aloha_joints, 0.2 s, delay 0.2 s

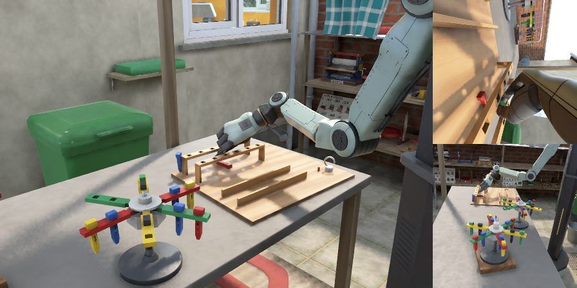R joints -18 21 77 53 -74 -127, 627 355 77, 57 44 -69, -58 81 4, 1, tips 21 42 149, 23 70 150, 8 54 76, -13 52 67. Torso joints 704. Base. Camera -681 539 582, 93 -11 -34, -13 -99 -2
[-0.312, 0.366, 1.351, 0.930, -1.287, -2.215, 0.01, 0.021, 0.042, 0.149, 0.023, 0.070, 0.150, 0.008, 0.054, 0.076, -0.013, 0.052, 0.067, 0.704, 0.000, 0.000, 0.000]

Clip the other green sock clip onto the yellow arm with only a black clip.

[-0.321, 0.418, 1.344, 0.854, -1.397, -2.071, 0.00, 0.025, 0.062, 0.141, 0.025, 0.050, 0.142, 0.008, 0.054, 0.076, -0.013, 0.052, 0.067, 0.704, 0.000, 0.000, 0.000]
